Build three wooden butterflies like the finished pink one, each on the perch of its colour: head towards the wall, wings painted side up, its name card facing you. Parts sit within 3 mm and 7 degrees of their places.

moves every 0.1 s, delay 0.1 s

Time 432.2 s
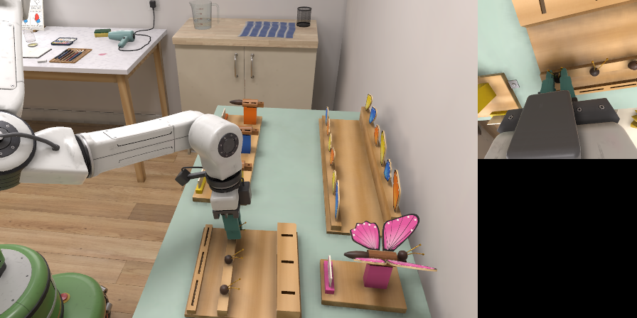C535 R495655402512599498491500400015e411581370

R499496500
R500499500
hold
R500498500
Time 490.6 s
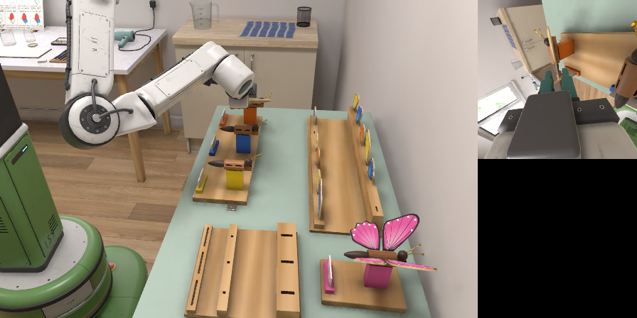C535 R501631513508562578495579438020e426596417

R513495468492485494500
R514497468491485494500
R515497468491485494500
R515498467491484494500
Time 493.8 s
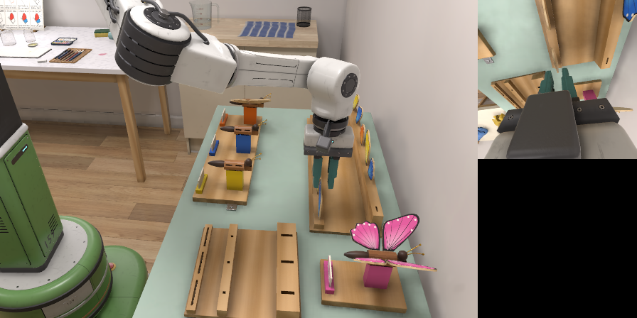C535 R543639420499600492599500487020e467553398

R499518498
R499520498
R500518499
R500512499
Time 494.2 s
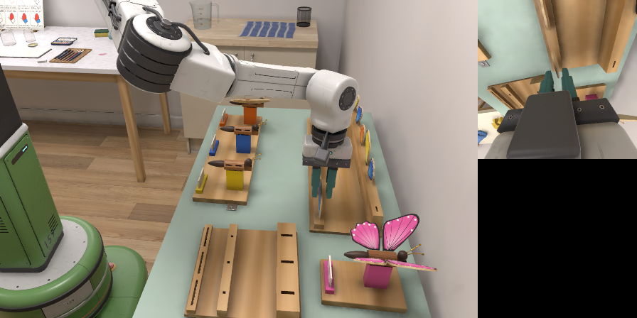C535 R543646419499600493599500486020e466557400

R499506500
hold
hold
R500499500500500500480
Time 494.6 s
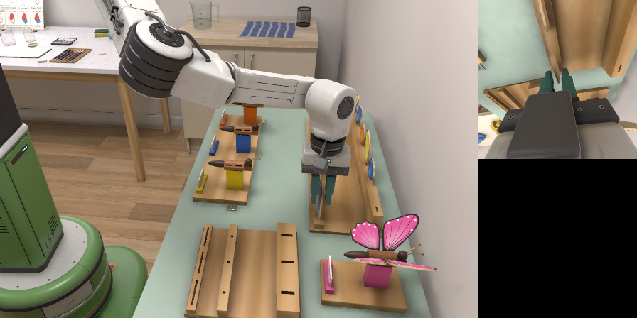C535 R543649419499600493599500486020e466560400

hold
hold
hold
hold
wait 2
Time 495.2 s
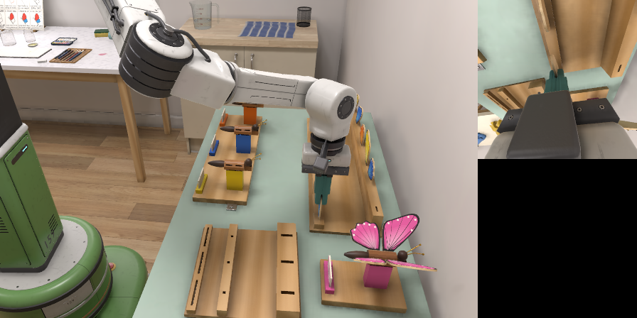C535 R543649419499600493599500486003e467559400

R500498498504500500500
R500495497507500499500
R500488498506500499500
R500483499
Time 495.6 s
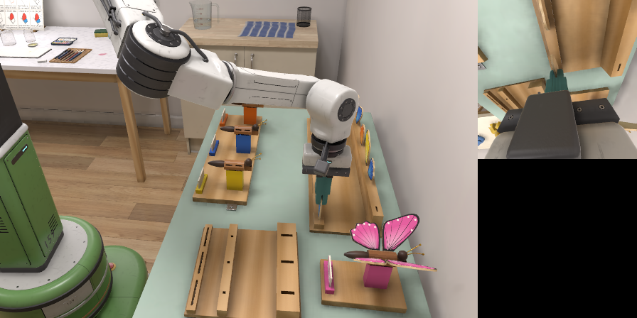C535 R543648418500600498599500486002e465559400

R500488500
hold
hold
hold
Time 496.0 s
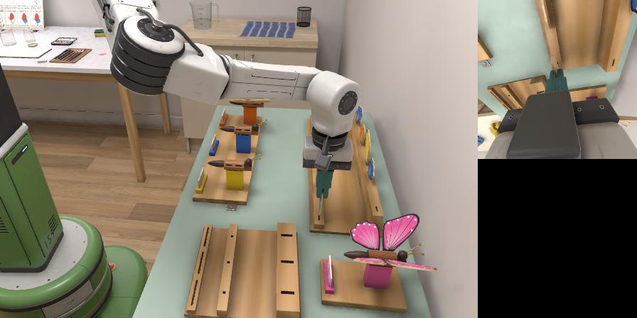C535 R543644418500600500599500486002e464557398

R499491501500501500500
R497483502501502501500e499488495
R493478506503505503500
R489478512505509504500
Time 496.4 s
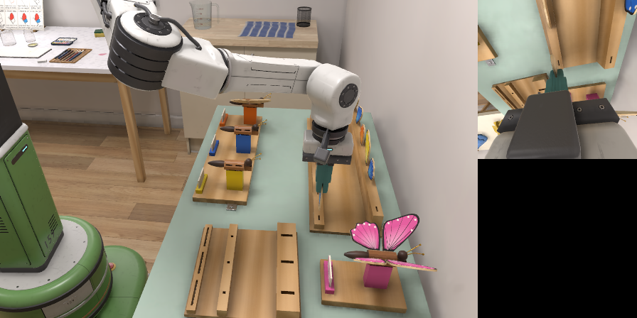C535 R542639419499600501599501484002e463555397

R486480517507513505500
R484483519508516506500
R483486519509516507500
R483487520509516507500
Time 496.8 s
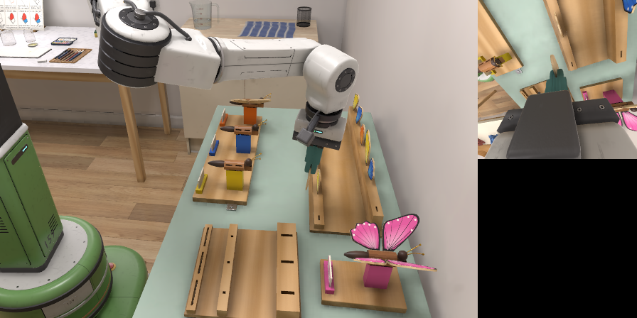C535 R536631426493599513593511465002e460553395

R484488520509516507500
R484489520508516507500
R484491520508516507500e488503497
R483492520509516507500e487503497
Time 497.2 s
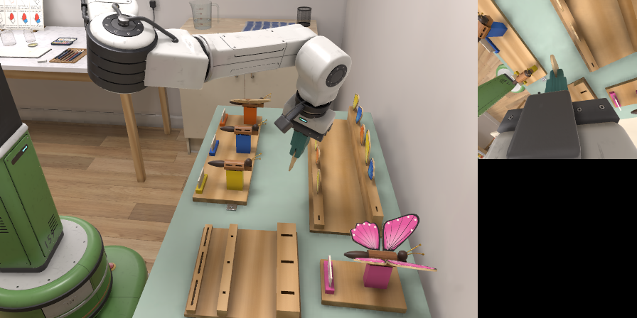C535 R529626435488596527580525446002e456554394

R484493519509516507500
R485494519509516507500
R485495520509516506500
R484496520509516506500
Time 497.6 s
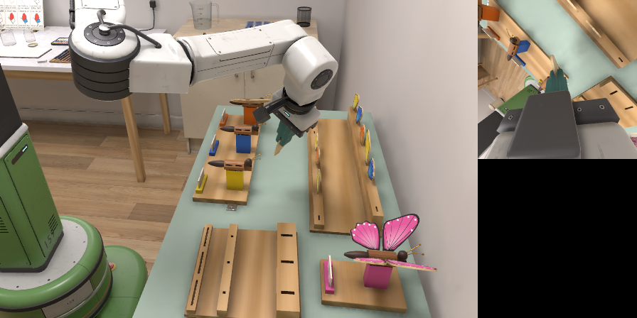C535 R523623444488590543562540433002e449557393

R484498519508516507500
R485499520508516507500
R485500520509516506500
R485501519509516506500
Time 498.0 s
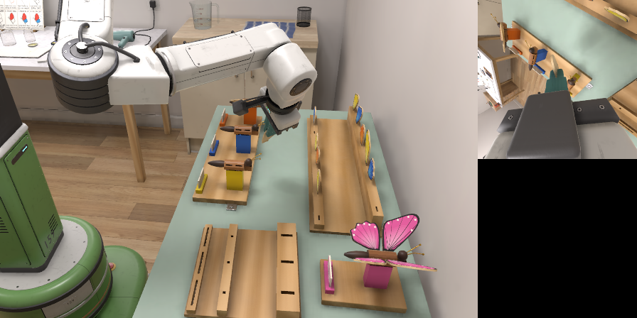C535 R516622452492582556540554426002e440563394

R486502519509516507500e476512504
R486504519508516507500
R486505519508516506500
R486506519509515506500
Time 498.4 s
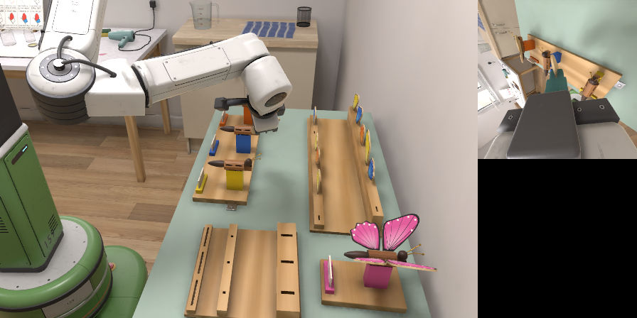C535 R510624461499574567516566427002e430569396

R487507518508514506500
R488509518507513506500
R492512520505511504500
R496515521504507503500
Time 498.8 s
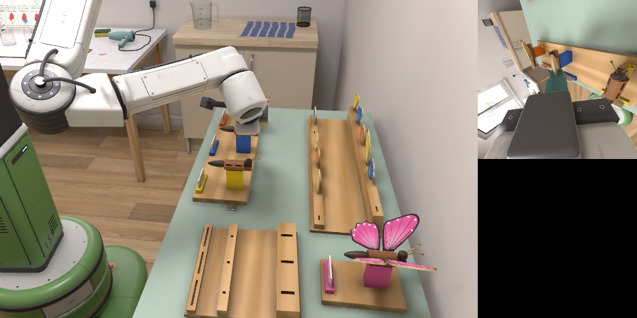C535 R505628469508566575495575434002e419576401

R498513518502504502500
R500510512
R500505506
hold
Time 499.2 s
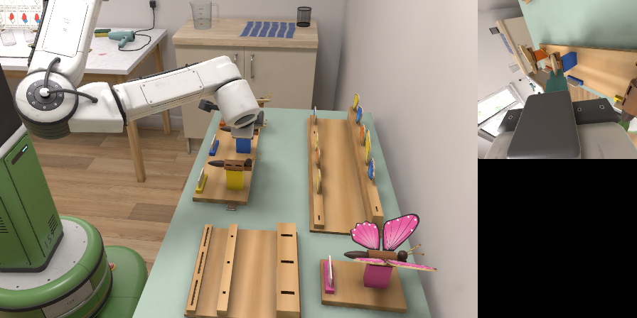C535 R504633476511564576490577436002e417581405

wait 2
R500501501
R500502502
R501503504
R501503504
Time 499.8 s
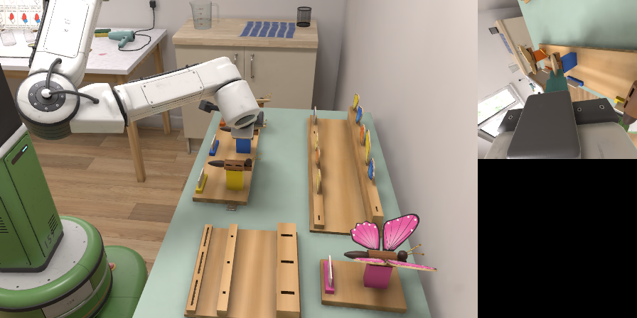C535 R504633476511564576490576436002e417582405

R500503504
R500504505
R500506506503500499500
R499507506505501498500
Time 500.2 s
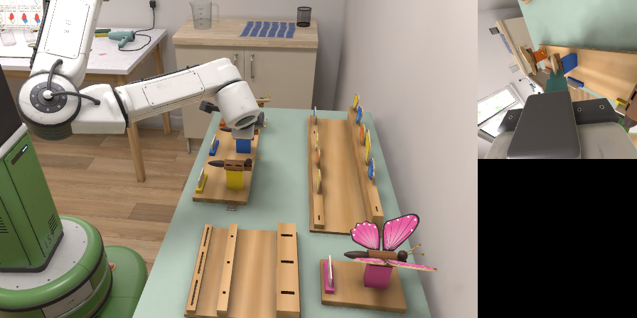C535 R505634477511564576490577437002e417582406

R499507506
hold
R500506507500500500500
hold
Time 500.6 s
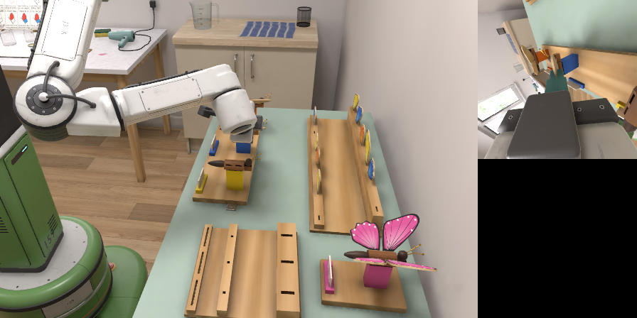C535 R504634476513560579491580441002e415583407

hold
R500501505496499502500
R500498502494498503500
R499497500495498502500
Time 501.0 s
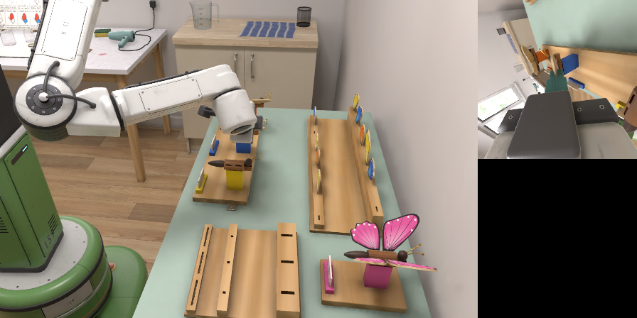C535 R504634477513561578491579440002e416583407

R499497498
R499497498
hold
hold
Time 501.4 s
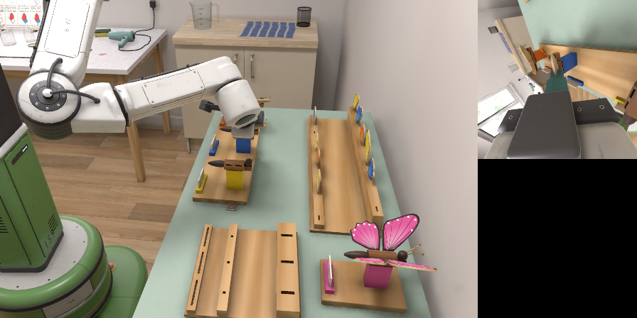C535 R504633476510565576491576436002e417581405

hold
R501501500
R501502501
R501503503
R500503504
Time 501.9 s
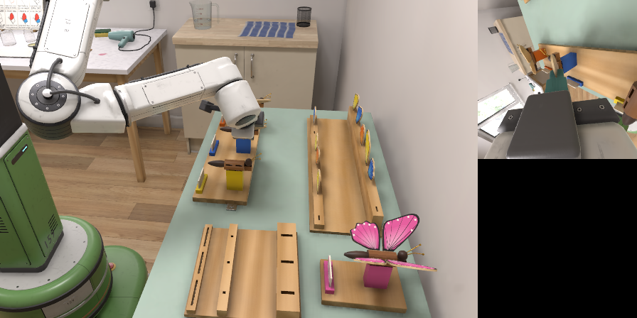C535 R504633476510565576491576436002e417582405

R500502503
R500502503
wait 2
R500501502
R499500500
R499498499
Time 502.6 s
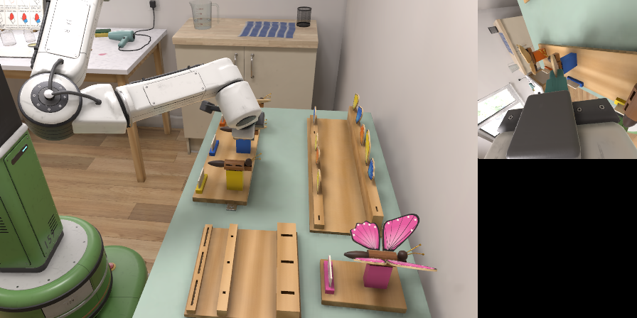C535 R505634477510564576491577436002e418582405

R499497497
hold
R500499499
hold
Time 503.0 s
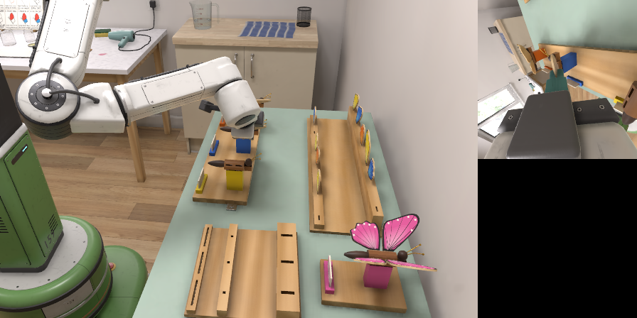C535 R504633476510564576491576436002e417581405

hold
R500500501
R500501502
R501502504
R501503505
R500503504
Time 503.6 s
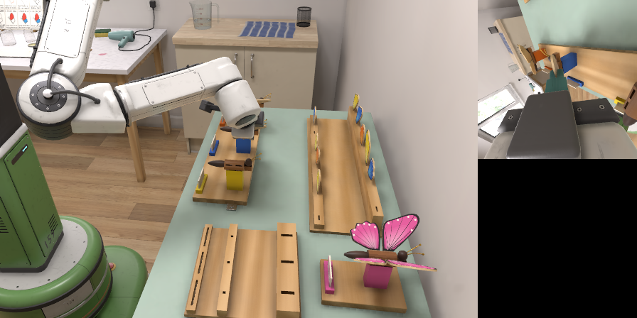C535 R505633477510565576491576436002e418582405

hold
hold
hold
R500501501
R500502502
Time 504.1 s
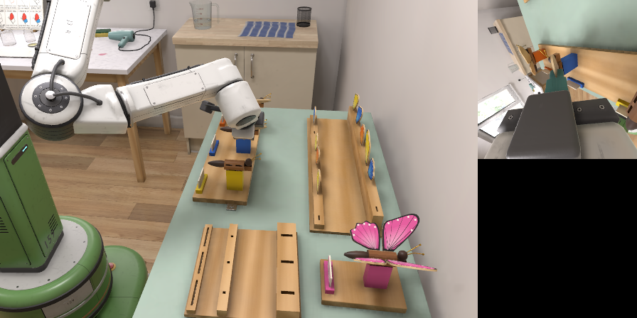C535 R505634478510564576491576436002e418582406

R500503502503501499500
R500503501505502498500
R500502500504501498500
hold
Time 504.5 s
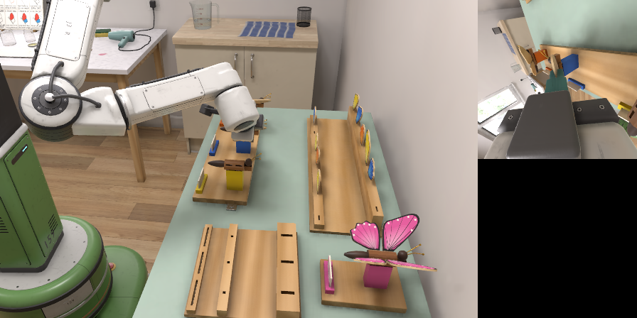C535 R505635478512561578491579439002e416584407

hold
R500500501
R500500501500501500513
hold
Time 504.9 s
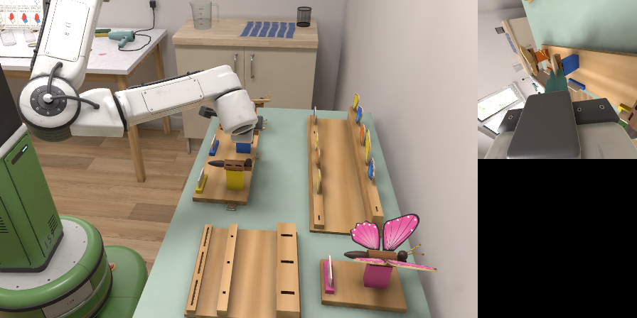C535 R504636478513560579492580440002e416584408

hold
hold
R500499499
R499495494
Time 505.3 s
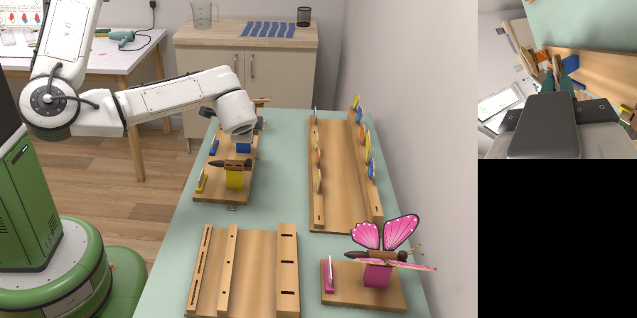C535 R505636479513560579491580441015e416584408

R498491488500499500500
R499488483
R501486480499498499505
R507488481496494497500
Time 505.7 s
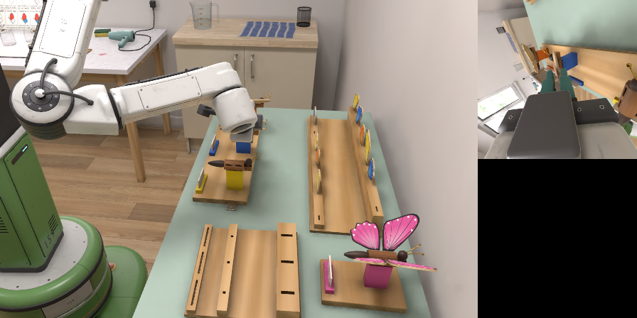C535 R504632473513560579492580440015e415582406

R514492483494490495500
R521495486494487494500
R524496487493486493500
R525498488492485493500
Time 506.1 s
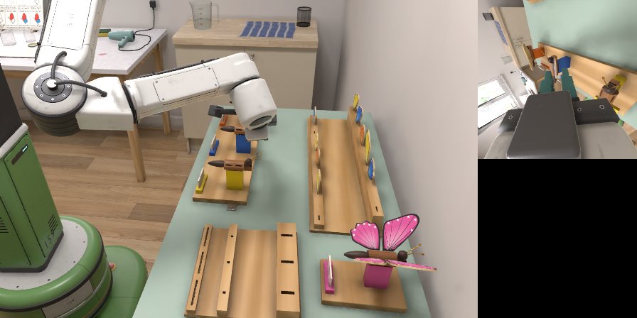C535 R511628466505566575508575434020e423577402

R525499489491485493500
R526500491491485493500
R526500491492485493500
R526500490492485493500
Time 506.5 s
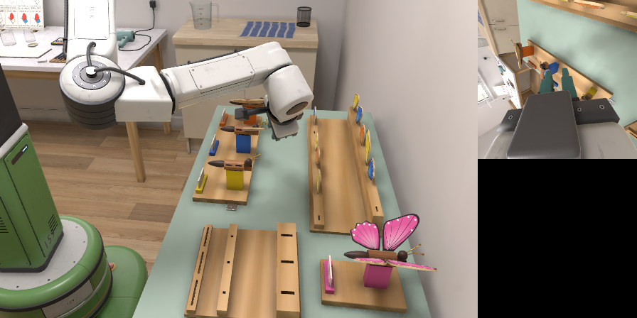C535 R522628461496575566531564429020e440573399

R527500490492485492500e535485501
R527500490492486492500e534484502
R526500490491486493500
R526500490491485493500
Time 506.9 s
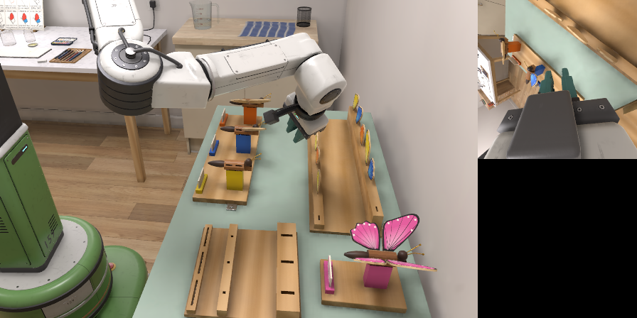C535 R534628456491583555553551432020e456566399

R527499490492485493500
R527500490492485493500
R527499490492485492500
R528499491492485492500
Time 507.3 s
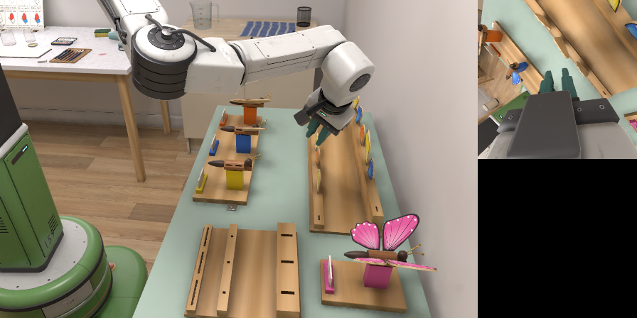C535 R545628452489590542572536441020e469561403

R528499490492486493500
R527500490491486493500e524486510
R527500490491485492500
R528500490492485492500
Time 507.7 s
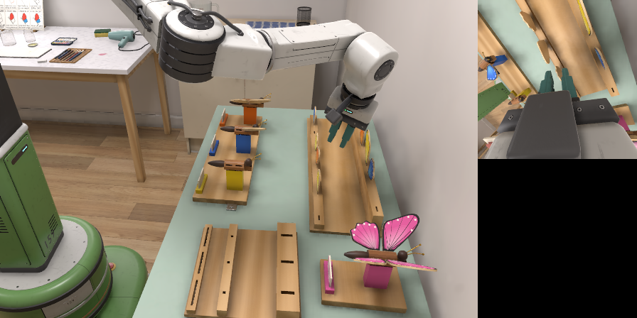C535 R557628447491596528587521455020e480556407

R528500490492485493500
R527502490492486493500
R526504491492487493500
R522506493493488494500
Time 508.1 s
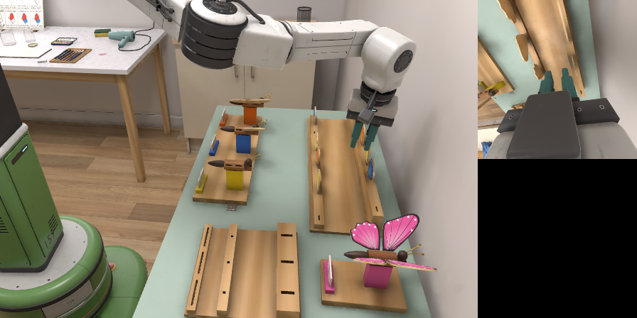C535 R569629443496599515596508474020e489553413

R518508495495490495500
R512510497497494497500e507500508
R506510498498497498500
R502506500
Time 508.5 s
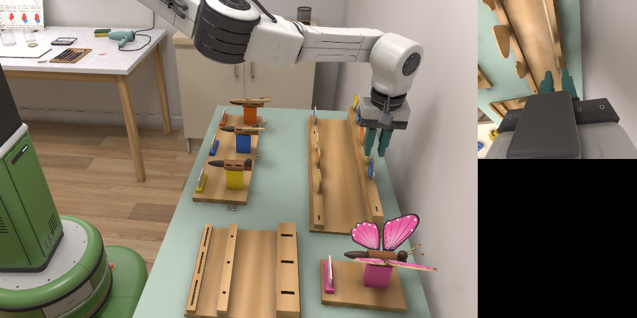C535 R576632441500600508599501486020e494553417

hold
R500500500
hold
R500500500
R499504500
R500508500
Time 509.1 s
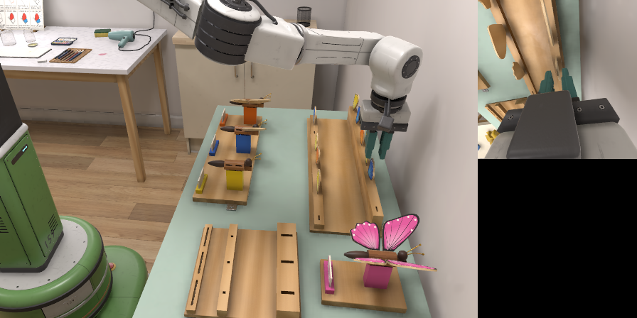C535 R576634441501600508599500487020e494554418

R500511501
R500513501
R500511501
R500508501
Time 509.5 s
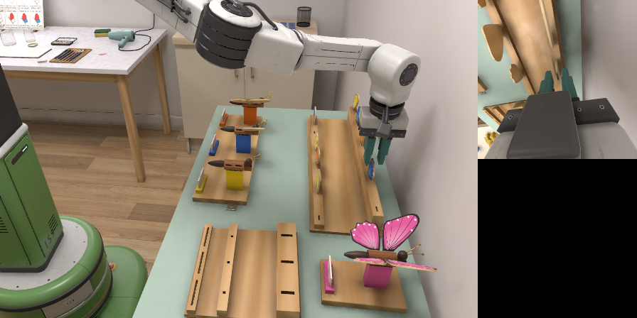C535 R576638441501600508599500487020e495556420

hold
R500501500
R500499500500500500480
hold
hold
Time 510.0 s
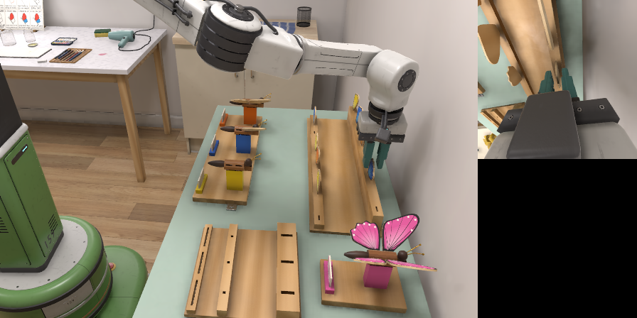C535 R576641441501600508599500487020e495558421

hold
hold
hold
hold
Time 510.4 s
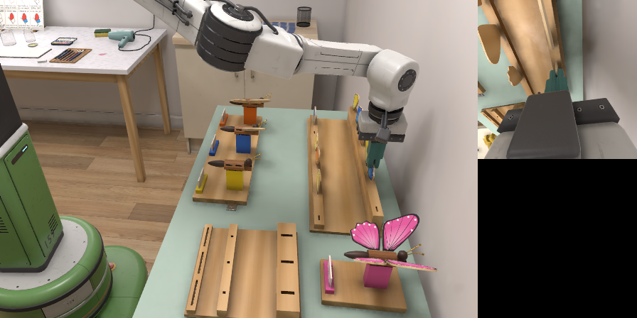C535 R576640441501600508599500487002e495558421

hold
R500500500499500500500
R500498501496500500500
R500495502493500501500
R500488502494500501500
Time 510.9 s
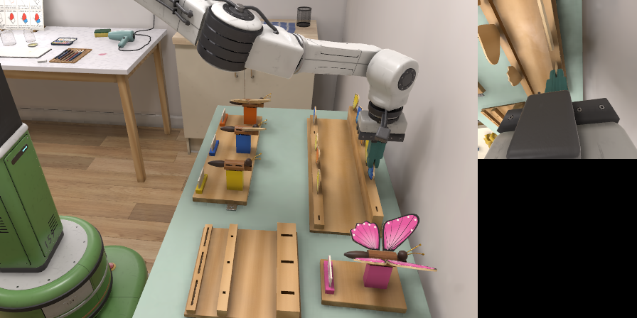C535 R577640442501600505599500487002e495557421

R500484501
R499488500
Re500494498
hold
